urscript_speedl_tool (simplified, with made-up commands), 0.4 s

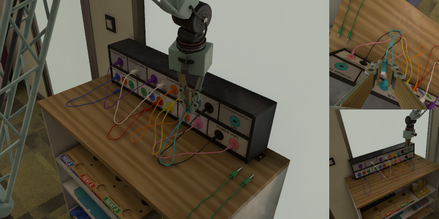R 86 615 942, 3 99 12, -91 -2 42, 14. Base. Camera 817, 0 56 83, 100 0 0

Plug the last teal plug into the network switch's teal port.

speedl(in_tool([0.013, -0.230, 0.036, 0.08, 0.01, 0.61]), a=5)
rq_move(255)
set_base([0.000, 0.000, 0.000])
